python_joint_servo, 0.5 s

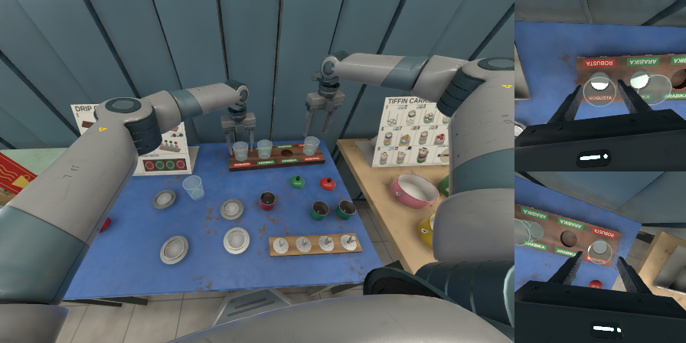R joints 102 49 -108 80 99 -83 30, 683 -407 144, 0 0 -100, 0 -100 0, 82. L joints 90 -4 -101 50 97 -81 54, 720 -79 73, 0 0 -100, 0 -100 0, 82. Torso joints 674. Base. Head -13 49. Camera 133 -20 596, 64 -15 -76, -22 -97 0
right.servo_j([1.778, 0.852, -1.876, 1.403, 1.723, -1.447, 0.524])
right.gripper.move(0.082)
left.servo_j([1.570, -0.078, -1.770, 0.880, 1.695, -1.416, 0.950])
left.gripper.move(0.082)
torso.move(0.674)
base.move(0.000, 0.000, 0.000)
head.move(-0.227, 0.851)

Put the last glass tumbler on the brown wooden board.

right.servo_j([1.781, 0.798, -1.864, 1.528, 1.717, -1.438, 0.703])
right.gripper.move(0.092)
left.servo_j([1.669, 0.044, -1.750, 1.072, 1.739, -1.464, 1.055])
torso.move(0.673)
